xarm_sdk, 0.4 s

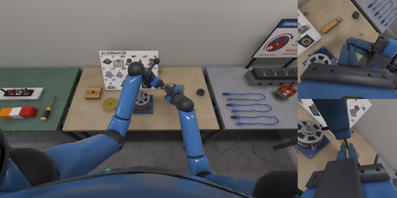R 595 -69 241, 81 30 -50, 58 -53 62, 11. L 586 -27 286, 33 -53 -78, -75 -65 13, 4. Base. Camera 100 5 888, 53 4 -84, 8 -100 0
right.set_servo_cartesian([595.0, -68.9, 241.2, 129.0, -37.3, 84.4])
right.set_gripper_position(102)
left.set_servo_cartesian([586.2, -27.5, 286.0, 170.2, -37.7, -42.8])
left.set_gripper_position(38)
base.move(0.0, 0.0, 0.0)

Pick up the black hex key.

right.set_servo_cartesian([587.9, -71.5, 245.7, 129.0, -37.3, 84.4])
right.set_gripper_position(184)
left.set_servo_cartesian([586.1, -27.5, 286.2, 170.2, -37.7, -42.8])
left.set_gripper_position(1)
base.move(0.2, 0.0, 0.0)
